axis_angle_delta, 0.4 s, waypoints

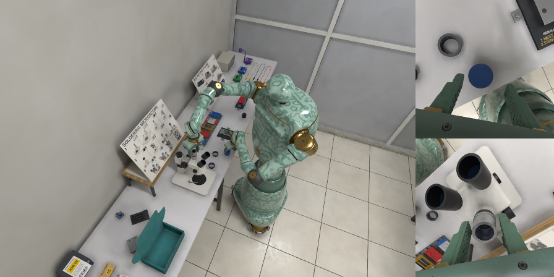R 573 -55 286, 0 -1 -100, 95 32 0, 42. L 282 -139 81, 4 -35 -93, -100 -10 0, 62. Base. Camera 880 819 1443, -27 -61 -75, -92 40 1

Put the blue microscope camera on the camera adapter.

right position: 0.0 0.0 0.0; rotation: 0.01 -0.02 1.00 19.2; gripper: 4.2
left position: 0.0 0.0 0.0
base: 0.0 0.0 0.0
